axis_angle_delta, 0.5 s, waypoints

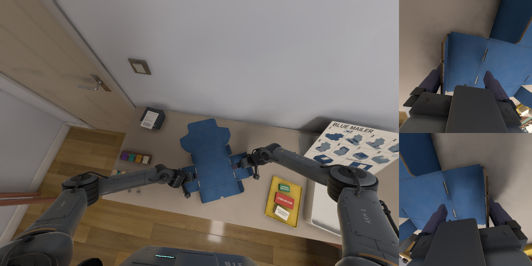R 383 -243 895, -9 26 -96, 31 -91 -27, 94. L 276 72 896, 9 -26 -96, 31 -91 27, 94. Base. Head 5 69. Camera 216 5 1840, 36 3 -93, 9 -100 0

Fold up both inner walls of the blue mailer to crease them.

right position: -0.2 0.7 1.9; rotation: 0.78 -0.48 0.40 0.1
left position: 0.2 -0.8 1.8; rotation: -0.92 -0.37 0.11 0.1; gripper: 9.4
base: 0.0 0.0 0.0
head: 0.2 0.0
